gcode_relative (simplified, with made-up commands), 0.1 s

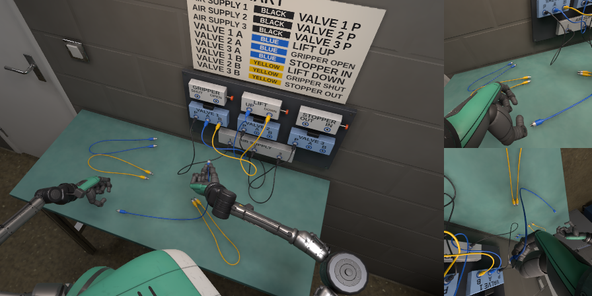R 559 96 238, 94 34 -9, -27 52 -81, 0, tips 17 40 124, 24 60 125, 6 50 125, -10 43 56, -22 42 51. L 410 440 85, 6 -41 -91, -99 -14 -1, 13, tips 17 -27 106, 17 -67 108, 6 -43 74, -10 -40 66, -22 -39 60. Base. Camera 50 -138 1104, 56 20 -80, 34 -94 -1

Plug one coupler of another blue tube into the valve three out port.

T1 G91 G1 X0.0 Y0.0 Z0.0 A0.0 B0.0 C0.0 S0.0
T2 G91 G1 X-1.3 Y-5.1 Z-11.3 A0.0 B0.0 C-0.5 S13.0
